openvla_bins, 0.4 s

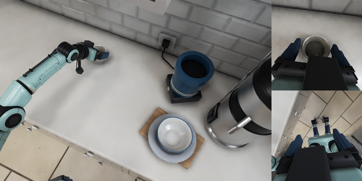R -164 287 466, -4 47 88, 37 83 -42, 94. L -188 -199 923, 35 -23 91, 86 47 -21, 94. Camera 781, 5 -47 -88

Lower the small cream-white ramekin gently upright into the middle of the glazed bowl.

128 127 127 128 128 128 255 128 127 127 128 128 128 190
